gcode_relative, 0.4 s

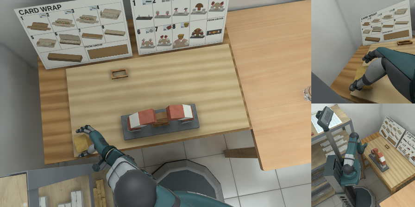R 160 598 93, -41 75 -52, 88 48 0, 87, tips 15 -4 125, 21 97 126, 4 98 126. Base. Camera 216 297 1087, 21 7 -98, 35 -94 1

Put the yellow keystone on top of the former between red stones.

G91 G1 X0.0 Y-0.1 Z-29.9 A0.4 B0.1 C-0.2 S74.6
M100 (thumb) 0.1 3.0 0.2
M100 (index) -0.1 -3.6 0.1
M100 (middle) 0.0 -4.6 0.0
